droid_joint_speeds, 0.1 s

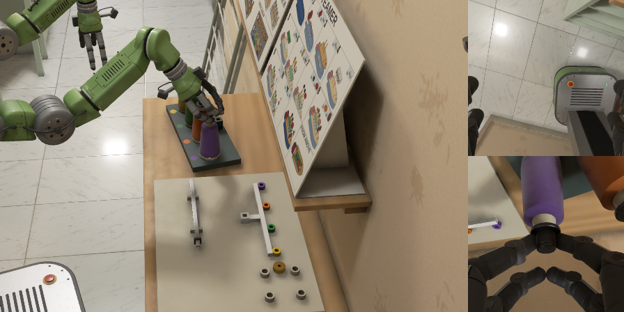R joints -9 -6 65 62 16 -107 -25, 641 -184 165, 56 -23 -80, 42 91 4, 13, tips 18 -14 146, 18 15 146, -18 7 144, -18 -8 144. L joints 18 -33 96 54 70 -159 142, 425 310 128, 0 0 -100, 0 -100 0, 126, tips 18 74 147, 18 -74 147, -18 -74 147, -18 74 147. Torso joints 734. Base. Camera 123 -1537 1144, 31 73 -61, 92 -38 1

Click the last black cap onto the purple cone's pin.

[0.01, 0.00, -0.02, -0.01, -0.01, 0.03, -0.01, 1.00, 0.000, 0.000, 0.000, 0.000, -0.017, -0.002, 0.000, -0.011, -0.001, 0.000, 0.011, -0.001, -0.01, 0.03, -0.01, -0.02, 0.00, 0.00, 0.00, 0.00, 0.000, 0.000, 0.000, 0.000, 0.000, 0.000, 0.000, 0.000, 0.000, 0.000, 0.000, 0.000, -0.001, 0.000, 0.000, 0.00]
